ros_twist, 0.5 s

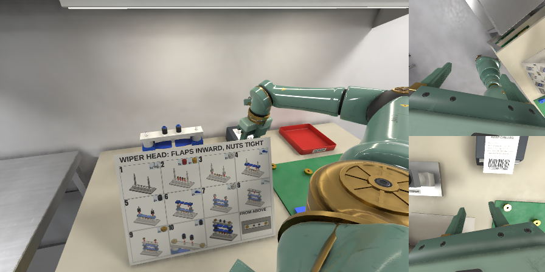R 343 -592 139, 14 -5 -99, -36 -93 0, 53. L 424 303 402, 0 0 -100, 0 -100 0, 110. Base. Head -49 35. Camera 105 -66 567, 54 -61 -58, -75 -66 0

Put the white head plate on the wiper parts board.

right_twist: {linear: {x: 0.188, y: 0.161, z: 0.132}, angular: {x: -0.01, y: -0.33, z: 1.13}}
right_gripper: {position: 0.058}
left_twist: {linear: {x: 0.000, y: 0.000, z: 0.000}, angular: {x: 0.00, y: 0.00, z: 0.00}}
left_gripper: {position: 0.110}
cmd_vel: {linear: {x: 0.000, y: 0.000}, angular: {z: 0.000}}
head: {pan: 0.00, tilt: 0.00}
